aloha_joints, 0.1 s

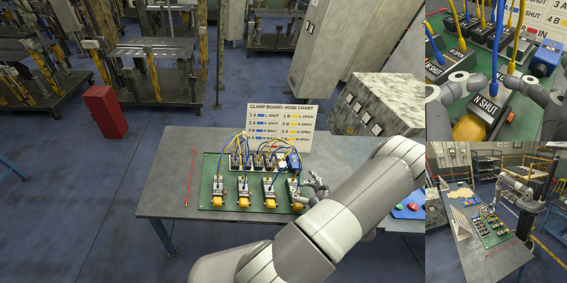R joints 69 61 -9 110 60 93 -109, 407 -376 98, 90 26 -34, 28 -96 0, 21, tips 0 -24 158, 30 101 173, 0 20 161, -30 102 173. Torso joints 893. Base. Head -13 45. Camera 19 139 904, 69 -16 -71, -22 -97 0
[1.211, 1.070, -0.160, 1.918, 1.047, 1.632, -1.898, 0.14, 0.000, -0.024, 0.158, 0.030, 0.101, 0.173, 0.000, 0.020, 0.161, -0.030, 0.102, 0.173, 0.893, 0.000, 0.000, 0.000, -0.225, 0.789]

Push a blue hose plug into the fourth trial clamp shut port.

[1.212, 1.071, -0.159, 1.917, 1.045, 1.633, -1.899, 0.16, 0.000, -0.025, 0.158, 0.030, 0.120, 0.161, 0.000, 0.024, 0.160, -0.030, 0.120, 0.161, 0.893, 0.000, 0.000, 0.000, -0.225, 0.789]
